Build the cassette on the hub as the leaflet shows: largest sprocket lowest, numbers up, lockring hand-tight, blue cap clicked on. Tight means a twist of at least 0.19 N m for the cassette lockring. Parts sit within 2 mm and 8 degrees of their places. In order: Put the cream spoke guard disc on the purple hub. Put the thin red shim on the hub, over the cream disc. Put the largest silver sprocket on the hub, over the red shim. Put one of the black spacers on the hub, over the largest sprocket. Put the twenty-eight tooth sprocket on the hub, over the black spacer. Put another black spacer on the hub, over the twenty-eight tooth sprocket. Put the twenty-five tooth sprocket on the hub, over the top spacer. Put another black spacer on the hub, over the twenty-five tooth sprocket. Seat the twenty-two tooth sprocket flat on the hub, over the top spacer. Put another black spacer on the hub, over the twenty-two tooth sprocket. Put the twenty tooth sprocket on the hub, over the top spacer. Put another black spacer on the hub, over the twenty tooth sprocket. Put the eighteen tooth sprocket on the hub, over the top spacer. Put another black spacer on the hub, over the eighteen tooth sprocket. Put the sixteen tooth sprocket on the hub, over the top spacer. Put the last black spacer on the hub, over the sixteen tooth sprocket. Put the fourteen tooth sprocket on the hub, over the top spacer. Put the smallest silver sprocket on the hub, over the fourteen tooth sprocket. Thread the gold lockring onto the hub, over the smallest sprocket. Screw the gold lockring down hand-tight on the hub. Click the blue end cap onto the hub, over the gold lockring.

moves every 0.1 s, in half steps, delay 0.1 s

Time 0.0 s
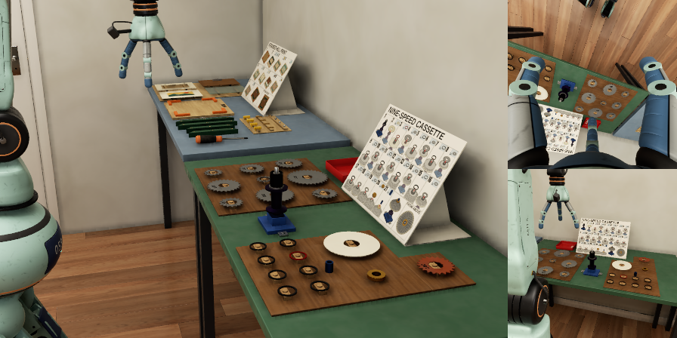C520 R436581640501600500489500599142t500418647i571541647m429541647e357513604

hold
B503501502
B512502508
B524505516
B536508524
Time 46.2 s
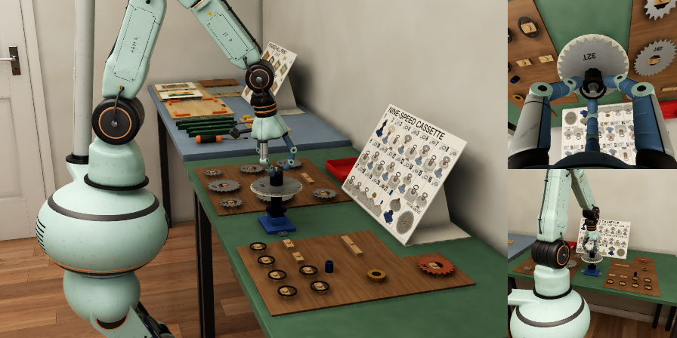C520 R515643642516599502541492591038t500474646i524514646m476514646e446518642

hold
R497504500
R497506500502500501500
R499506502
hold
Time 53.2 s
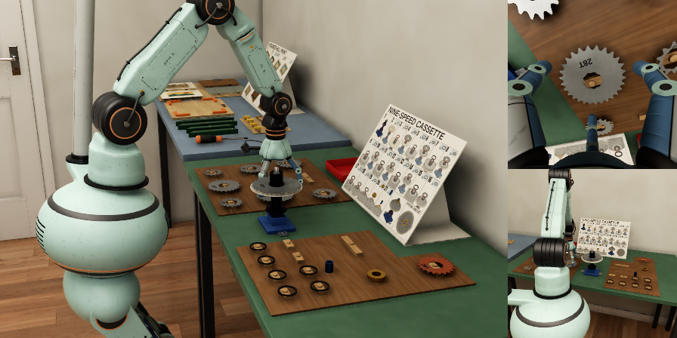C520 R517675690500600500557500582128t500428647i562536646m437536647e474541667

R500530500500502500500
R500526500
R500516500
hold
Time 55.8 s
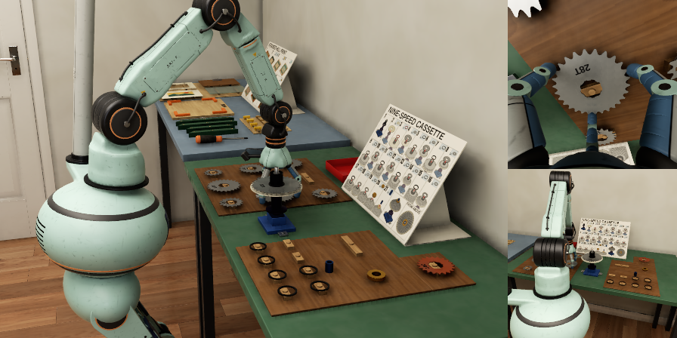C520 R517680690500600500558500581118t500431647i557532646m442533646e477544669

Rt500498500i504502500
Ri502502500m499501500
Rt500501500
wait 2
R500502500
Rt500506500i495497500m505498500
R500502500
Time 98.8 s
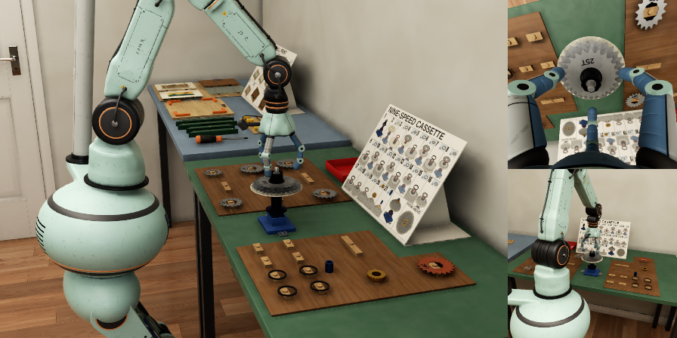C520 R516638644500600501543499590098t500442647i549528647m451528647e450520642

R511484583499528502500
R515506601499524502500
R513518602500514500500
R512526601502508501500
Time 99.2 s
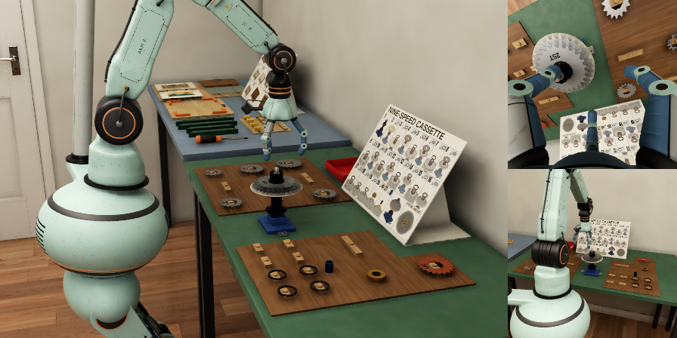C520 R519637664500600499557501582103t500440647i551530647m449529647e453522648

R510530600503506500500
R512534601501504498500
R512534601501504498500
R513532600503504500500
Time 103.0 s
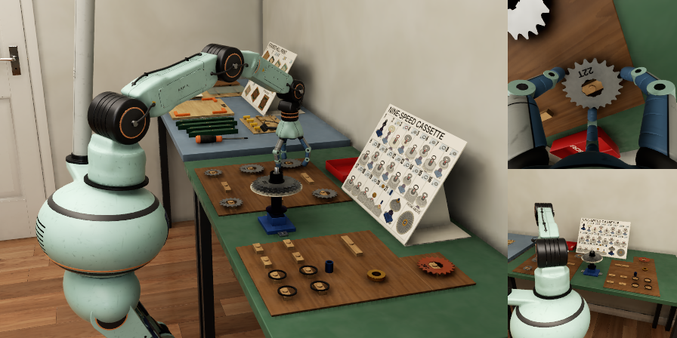C520 R531680763500600500570500572089t500446647i546527647m455526647e478585703

Rt500501500i498498500m503499500
Rt500504500i496498500m504498500
Rt500505500
Rm504498500
Ri496498500
R500502500
hold
Rm504498500
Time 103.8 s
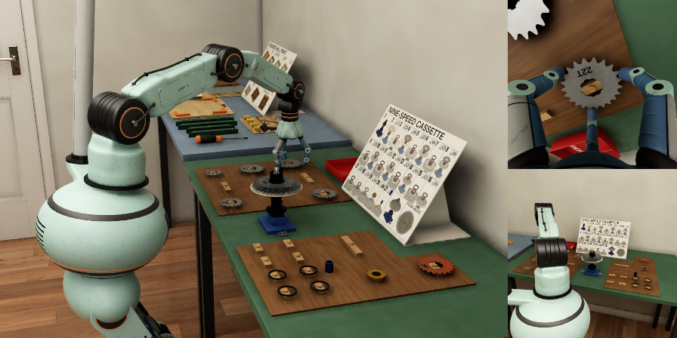C520 R531680763500600500570500572088t500446647i545525647m456525647e478585703

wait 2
R500484500
R500466497
R499444492500498500500
R497430478500496500500
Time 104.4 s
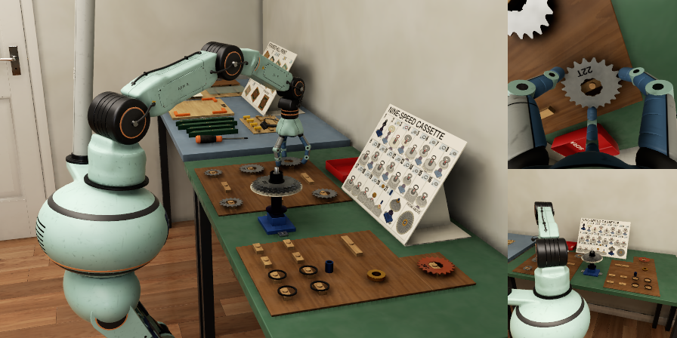C520 R531675762500600500570500572088t500446647i545525647m457525647e477579702

R493436444500496500500
R491454411499496502500
R489464397499496502500
R487466393
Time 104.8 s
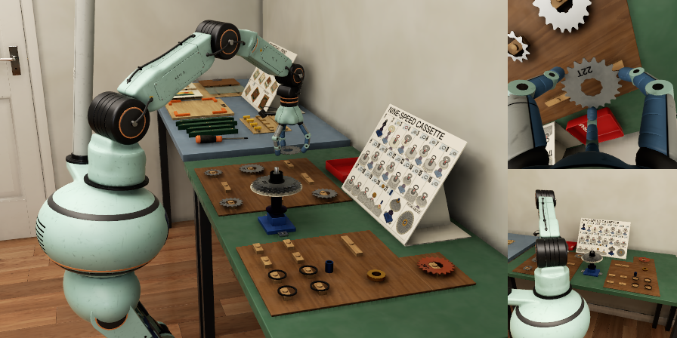C520 R530663748500600500567500574087t500446647i545525647m457525647e475559691

R486466395499498502500m505499500
R486466395499496502500
R487468393499496502500
R487468393499496502500
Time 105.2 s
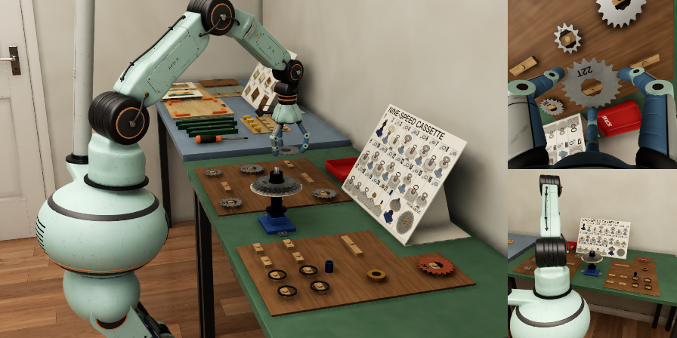C520 R527657728500600501566499575087t500446647i545525647m457525647e472547681

R488468396497496500500
R488466396497496500500
R489466394499496502500
R489468394
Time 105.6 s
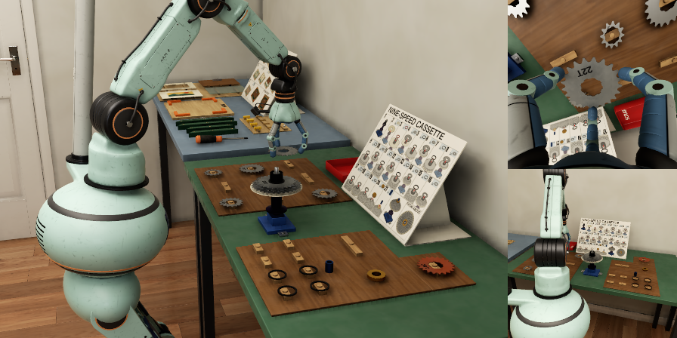C520 R524649702500600501563499578087t500446647i545525647m457525647e465532664

R489468394499496502500
R488468396
R489466394498496499500
R489466394
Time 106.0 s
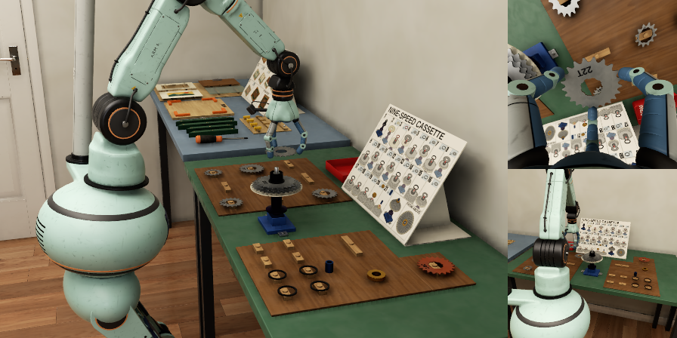C520 R521642679500600501561499579087t500446647i545525647m457525647e457524653

R487468393499496502500
R489474394497496500500
R487484398493494489500
R485494406492494481500i495499500m504498500
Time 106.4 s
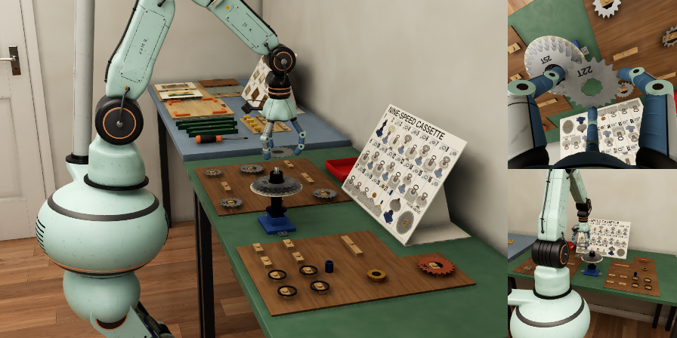C520 R518636656502600500559499581087t500446647i545525647m457525647e448519645

R489512430492496484500
R495528458493498489500
R501538480
R501536496
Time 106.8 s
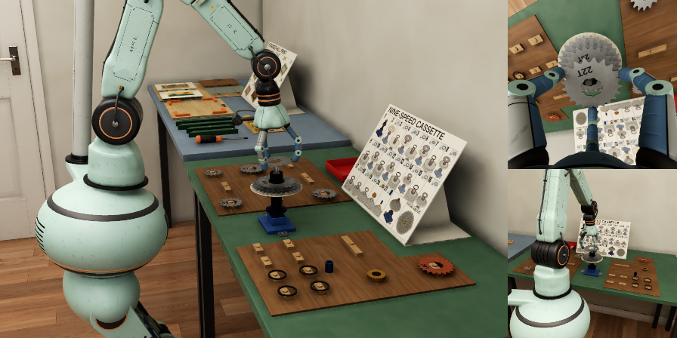C520 R516640643512599496556496583087t500446647i545526647m457525647e446519643

R500522500
Rt500504499i497497499m504497499
Rt500504499i497497499m504497499
Rt500504500
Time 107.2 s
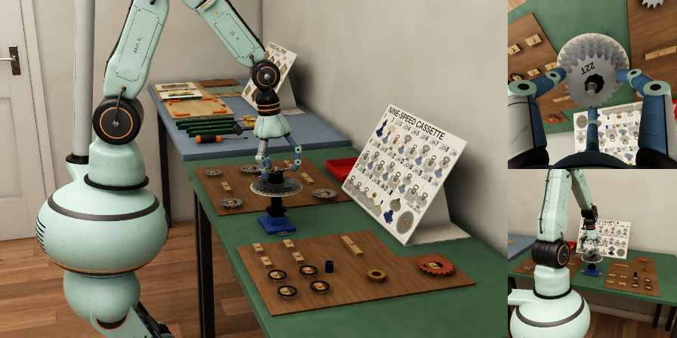C520 R516644643512599496556497583080t500450646i540524647m459524647e448519643

Rt500504501i497498500m505497500
Rt500503500
Rt500503500i497499500m506497500
Rt500501500i500500501m503498500
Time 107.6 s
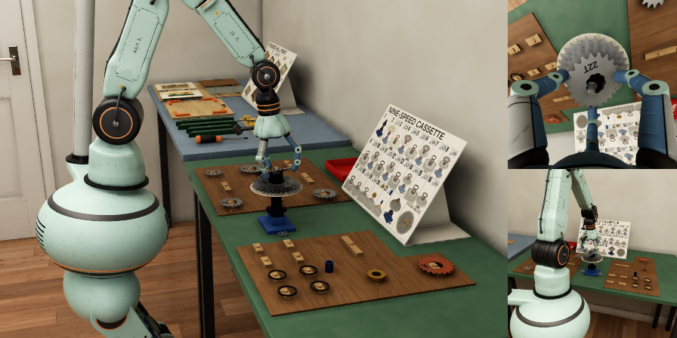C520 R516644643512599496556497583073t500453646i537521646m461523647e448519643

Rt500495500i506504500m497502500
Rt500489500i513507500m490506500
Rt500488500i514508500m488507500
Rt500492500
Ri505503500
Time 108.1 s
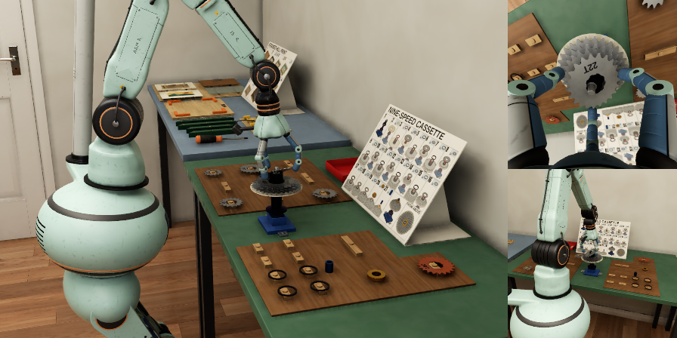C520 R516644643512599496556497583097t500443647i548528647m452528647e448519643

hold
hold
hold
R501492498500500503500
R501484498502500507500
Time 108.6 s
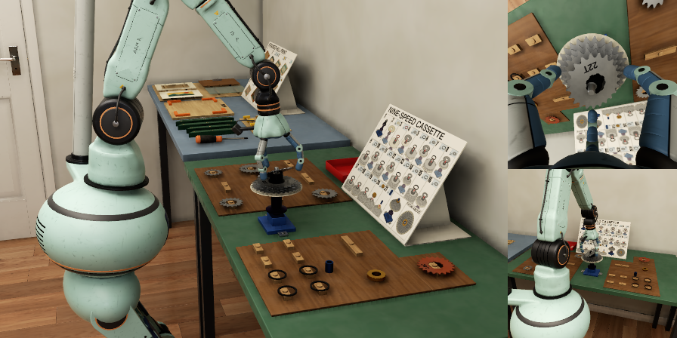C520 R516644643512599496556497583102t500441647i551530647m449530647e448519643

R502476501504500511500
R502470501506500515500
R503472500504500514500
R501480498503500510500
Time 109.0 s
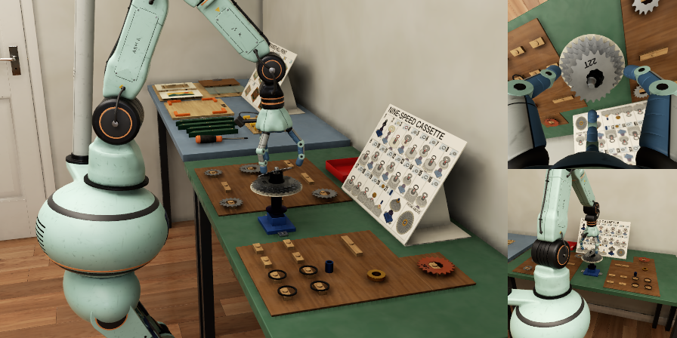C520 R516639643504600499556499583102t500441647i551530647m449530647e448519642

R500490500502500504500
hold
hold
R499502502498494499500t500501500i499500500m501500500
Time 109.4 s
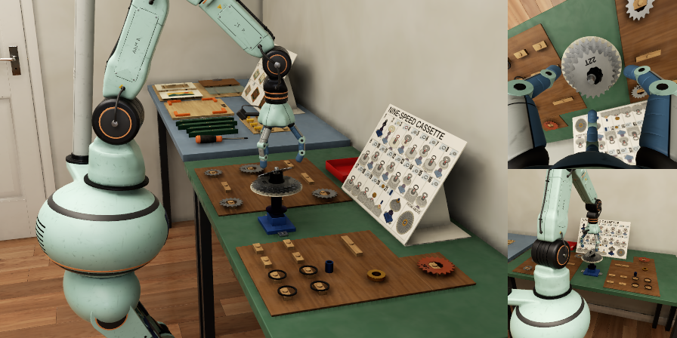C520 R516636643500600500556500583102t500441647i551530647m449530647e448519642

R499502502494488498500
R498502503491480495500
R499502504487474494500
R498504506487472494500
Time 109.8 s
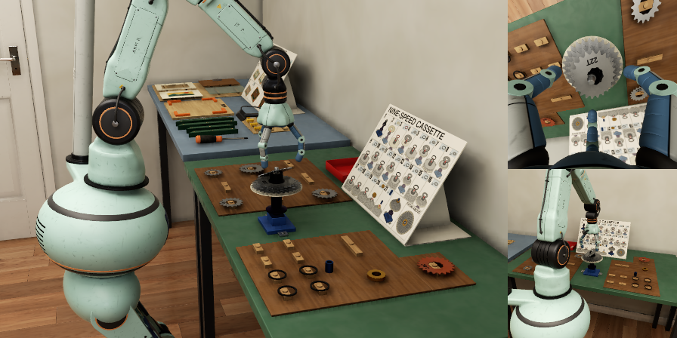C520 R515636643503600495547503588101t500442647i551530647m449530647e447519643

R498504506487470494500
R496502505484470495500
R496502505482470496500
R498504506482470496500
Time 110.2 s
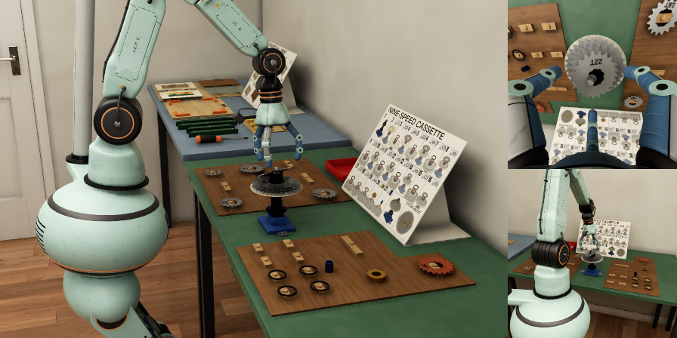C520 R515637644509598485526512596101t500442647i551530647m449530647e445518645

R496504505484470498500
R496504505483470499500
R498504503483470499500
R498504503482472501500
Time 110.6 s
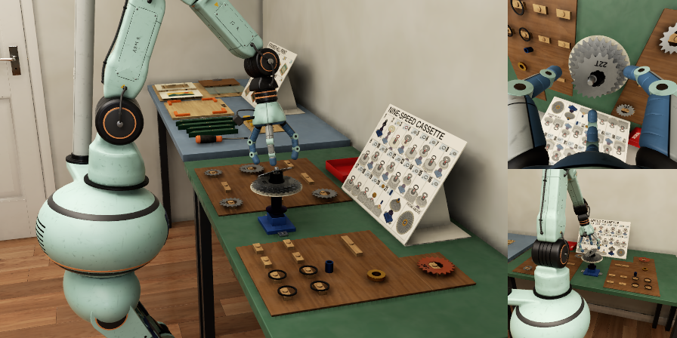C520 R515638645515596475504525597101t500442647i551530647m449530647e444518646

R498502506482472501500
R498504506482472501500
R498504503480472502500
R498504503480474502500
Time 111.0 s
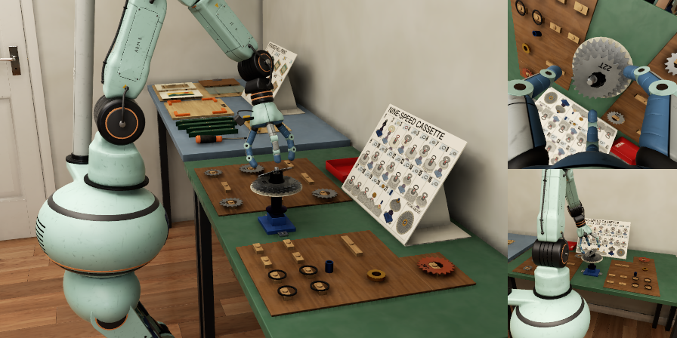C520 R514639646520592465483538591101t500442647i551530647m449530647e445519648

R498504503483478502500
R499510502488484503500
R499514502493492502500
R500518500
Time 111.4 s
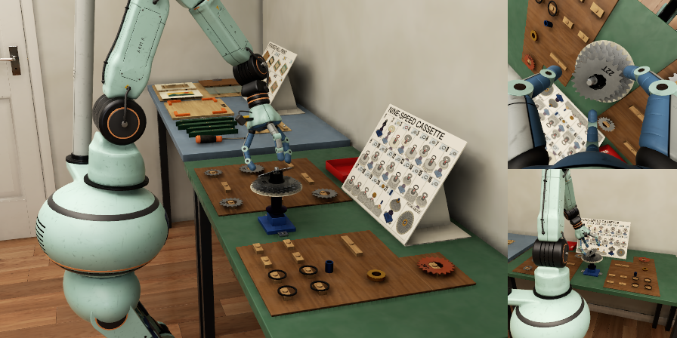C520 R514640646524588459469547583101t500442647i551530647m449530647e447520650

R500520497
R500514497
hold
hold
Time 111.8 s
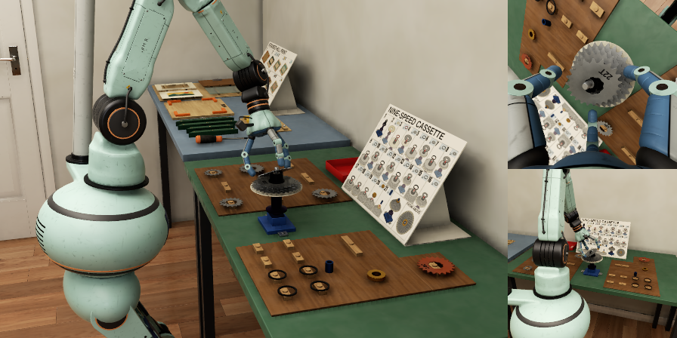C520 R514643646524588458469548582101t500442647i551530647m449530647e449521651

R501506498
R504512498
R505514497
R504514498
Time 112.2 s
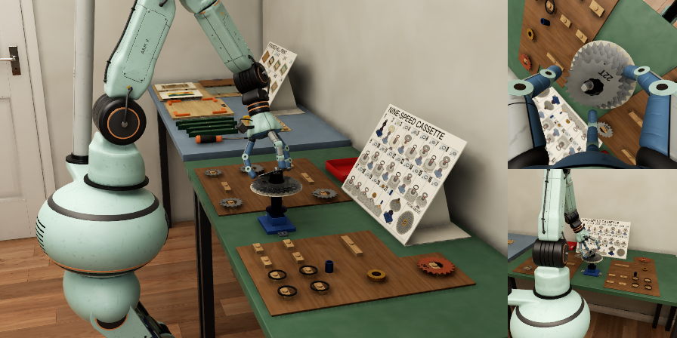C520 R515645645524588458469548582101t500442647i551530647m449530647e451521652

R501508498
hold
hold
Rt500504500i496497500m504497500
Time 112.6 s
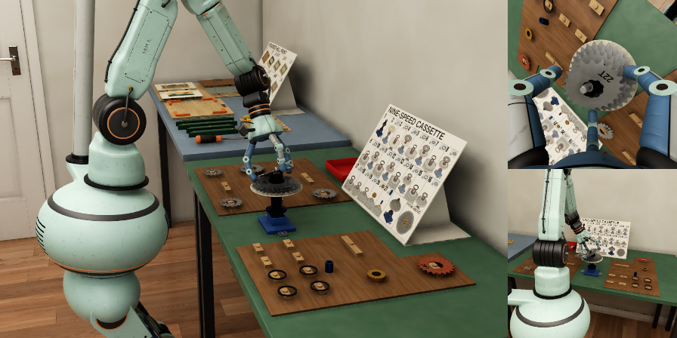C520 R515646645524588458469548582101t500442647i551530647m449530647e452522652

hold
Rt500504500i496497500
Ri501500500m504498500
Rt500502500m504498500
Rm504498500
Rt500497500i501501500m504498500
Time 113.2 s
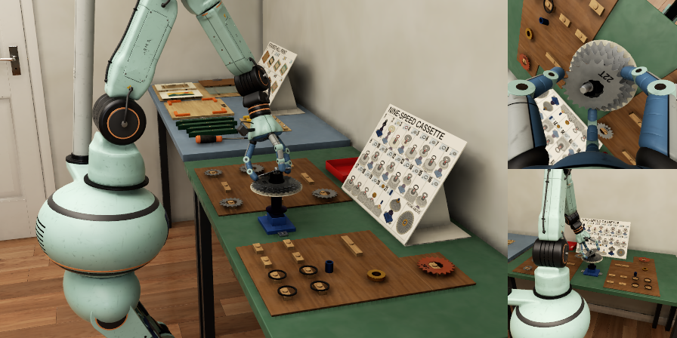C520 R515646645524588458469548582092t500447647i549528647m455526647e452522652

Rt500501500i497499500m502498500
Rt500502500i495497500m504498500
Rt500504500i494497500
Rt500504500m504497500
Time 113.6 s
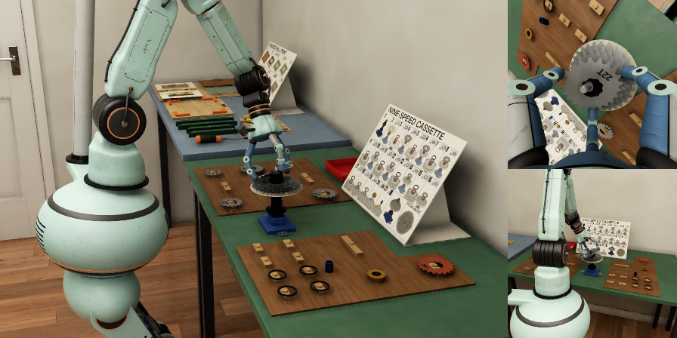C520 R515646645524588458469548582089t500447647i546527647m456525647e452522652

Rt500504500i496498500m505497500
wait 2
R500498500
R500494500
R500492500502500501500
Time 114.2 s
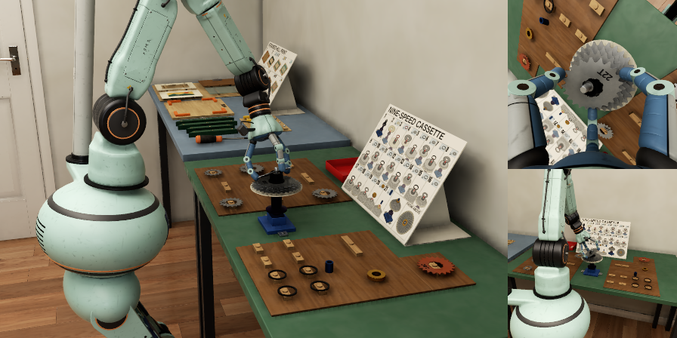C520 R515646645524588458469548582087t500447647i545526647m457525647e451522652

R499492502503500502500
R500496500508500506500t500504500i496498500m505497499
R501496498512500507500t500504500i496498500m504497499
R500496497512500507500t500505500i496498500m504497500
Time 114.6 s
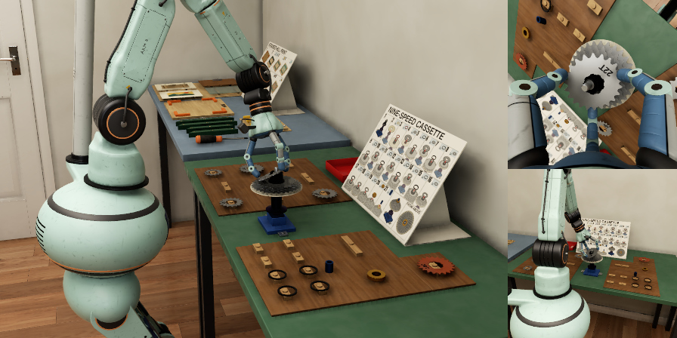C520 R515645645521591463467542585076t500452647i541524647m462522646e450521650

R498498499508500503500t500504500i496498500m504497500
Rt500504500i496498500m504498500
Rt500504499i496497499m504498499
hold
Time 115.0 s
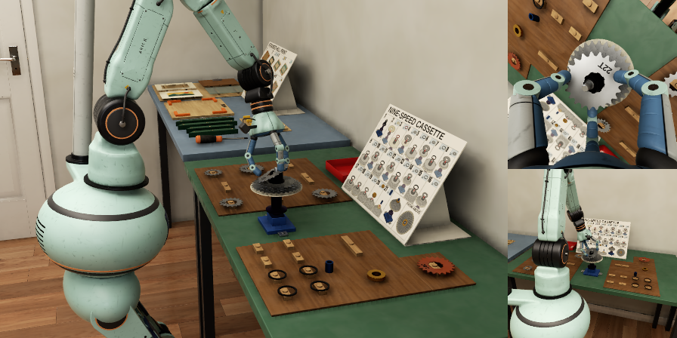C520 R515644645520592466467538586067t500457647i537521647m466519646e449520649

R500496500t500500499i501500500m499500500
R500490500t500495501i506503501m493504501
R502484497t500484501i515509501m483510501
R503480492m483510500
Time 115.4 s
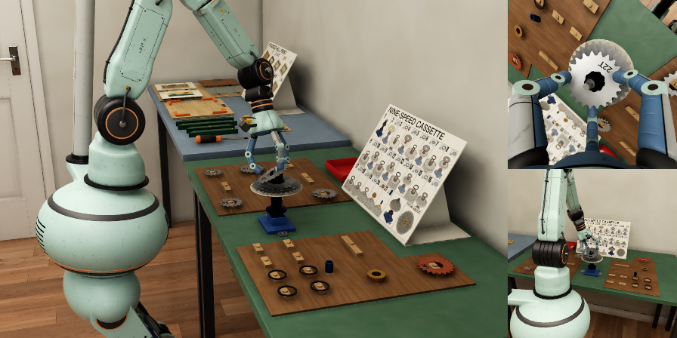C520 R515642645520592466467539586077t500452647i541523647m461523647e448520649

R505478491m488507500
R505478491
R506478492m499501500
R505480494
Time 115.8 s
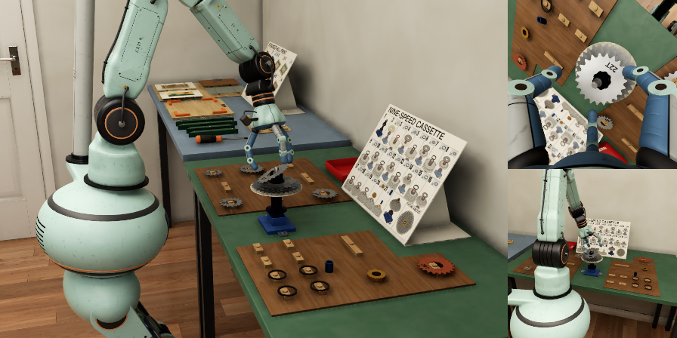C520 R516638643520592466467538586100t500442647i550529647m449529647e445519647

hold
hold
R500500500
hold
R500500500501502498500
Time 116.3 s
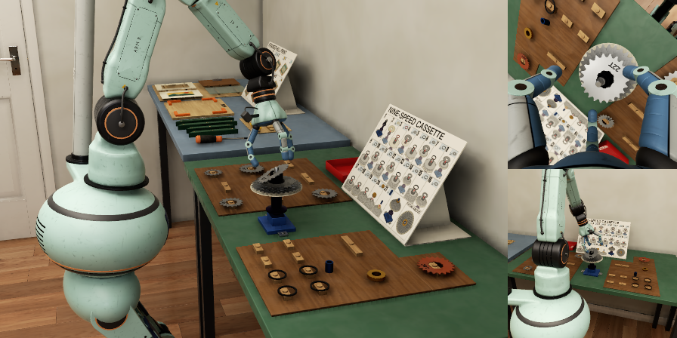C520 R516636642520592466467539586100t500442647i550529647m450529647e444518647

R498500499504506495500
R498502499507512491500
R496502499511518486500
R493502499515522484500
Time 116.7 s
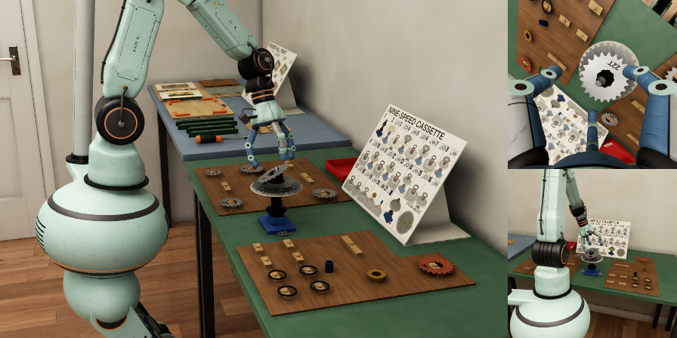C520 R516637642523592469477536591100t500442647i550529647m450529647e442518646

R493502499516524482500
R494504501518526481500
R494504501519526482500
R493504499521528483500
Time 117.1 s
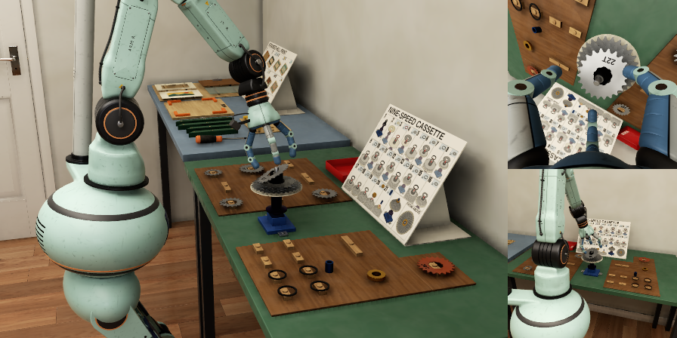C520 R515637643530592477499525597100t500442647i550529647m450529647e438516644

R493502499521528483500
R493502499521526483500
R493504499521526486500
R493504499521526486500
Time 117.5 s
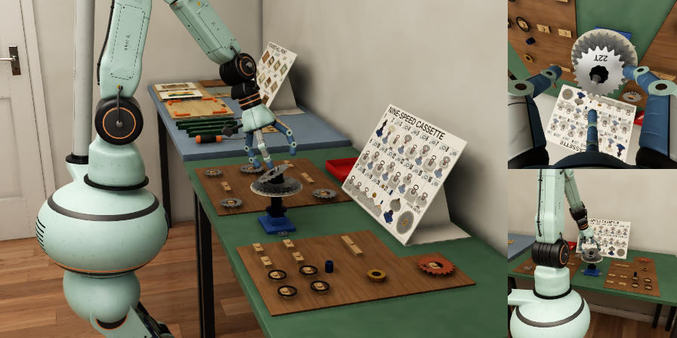C520 R513638643538591485521508597100t500442647i550529647m450529647e434515643

R494504498522526485500
R496504499524526486500
R496504499523524487500
R496506499519520489500
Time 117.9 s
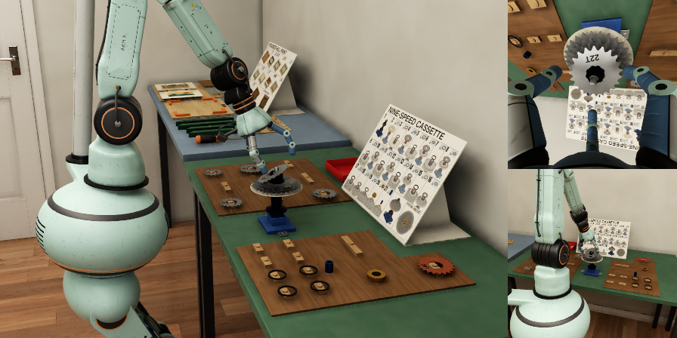C520 R512639643545589492539488591100t500442647i550529647m450529647e431515642

R497510500511512493500
R500514500505506497500
R503518500
R503520500501502498500
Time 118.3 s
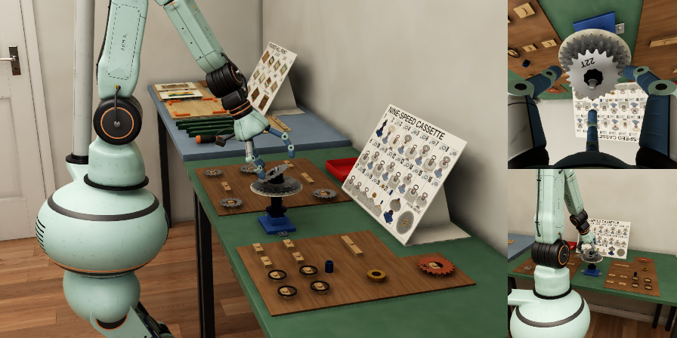C520 R512641643547588495544482588100t500442647i550529647m450529647e434515642

R500514500
hold
hold
hold
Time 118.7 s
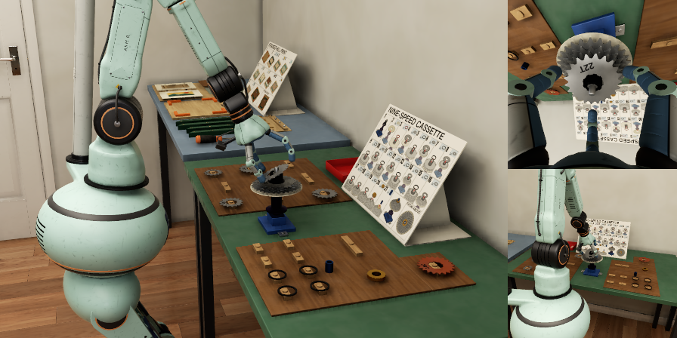C520 R512643643547588494545481587100t500442647i550529647m450529647e436515642

R503506500
R503512500
R503516500
R503514500
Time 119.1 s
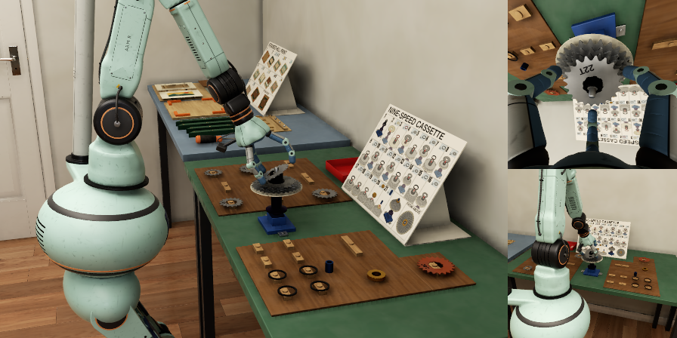C520 R513645643547588494545482588100t500442647i550529647m450529647e438516643

R502508501
hold
R500500500
Rt500506500i496498500m504498500
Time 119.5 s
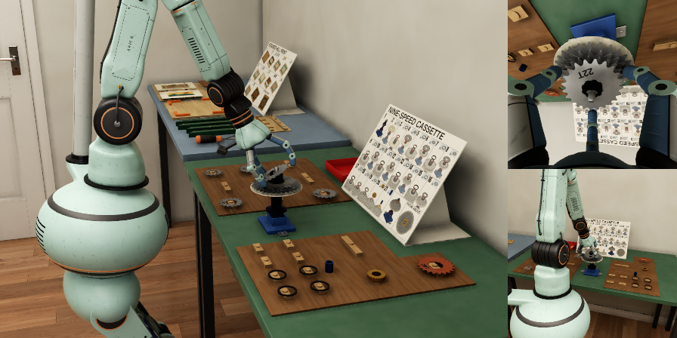C520 R513646643548588494545481588100t500442647i550529647m450529647e440517643

hold
Rm504498500
Ri496498500m504497500
Ri496498500m504497500
Ri496498500
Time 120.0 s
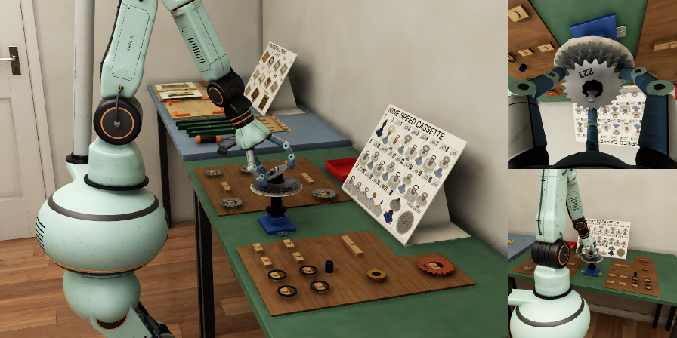C520 R513646643548588494545481588090t500446647i546527647m456526647e440517643

Rt500496500i501500500m504498500
Rt500501500i496498500
Rt500502500i496497500m504498500
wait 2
R500496500
R498494499
R498494499500500503500
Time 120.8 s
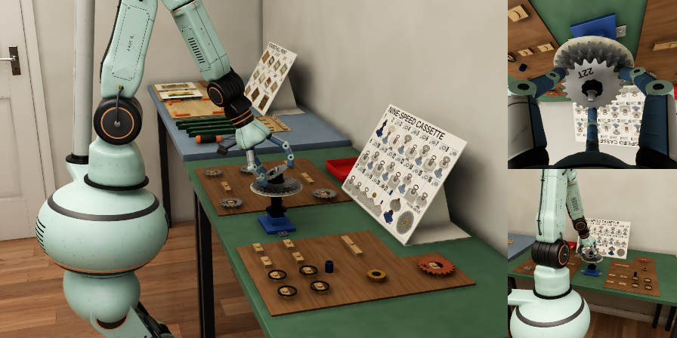C520 R513646643548588495545481587088t500447647i546526647m456525647e439516643

R498494499501500506500
R500494500501500506500
R500496500499500504500
R500498500499500504500
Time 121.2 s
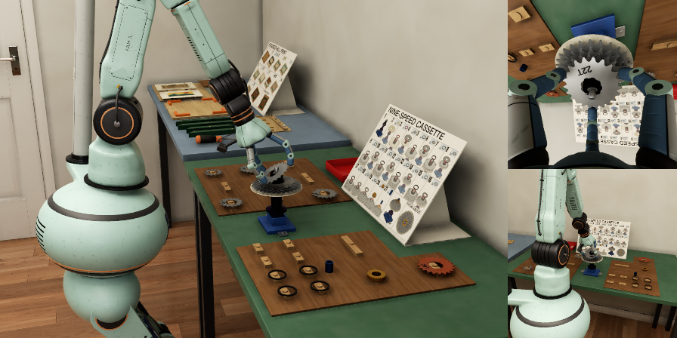C520 R513645643546589495545482587086t500448647i544525647m456525647e438516643

R502498501501500506500t500503499i495498499m505497499
R502498501501500506500
Rt500503499m505497499
Rt500504500i495498500m505497500
